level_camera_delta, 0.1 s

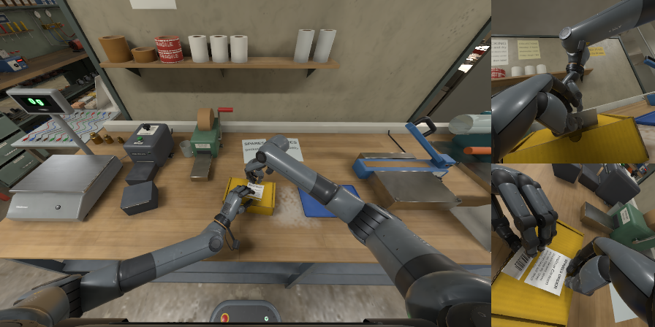R 49 590 465, 19 98 -8, -90 21 38, 6, tips 17 35 124, 25 58 125, 6 58 124, -14 58 121. L 20 576 372, 66 44 62, -4 83 -55, 19, tips 17 -28 123, 25 -64 125, 6 -62 125, -14 -63 121. Base. Head 0 46. Camera 1536, 0 72 70, 100 0 0

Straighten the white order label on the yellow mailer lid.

R505511498499500498503t500500500i500505502m500500500r500500500 L501504500500500500493t500497500i500505500m500505500r500505500
